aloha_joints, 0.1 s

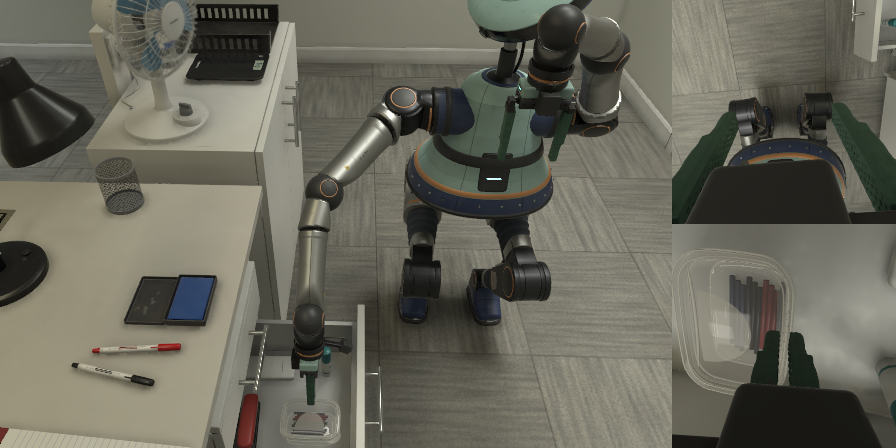R joints 69 41 -112 42 -72 41 -91, 550 -434 364, 22 0 -98, -98 1 -22, 7. L joints 147 -17 -135 33 -14 111 -139, 409 -33 960, 0 0 -100, 0 -100 0, 80. Torso joints 13. Camera 1248 -343 1514, -75 -3 -66, -4 100 -1
[2.567, -0.291, -2.348, 0.584, -0.236, 1.944, -2.418, 1.00, 1.202, 0.716, -1.959, 0.738, -1.257, 0.724, -1.592, 0.09, 0.013]

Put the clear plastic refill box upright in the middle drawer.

[2.564, -0.294, -2.349, 0.577, -0.237, 1.947, -2.419, 1.00, 1.188, 0.708, -1.954, 0.723, -1.252, 0.718, -1.601, 0.25, 0.013]
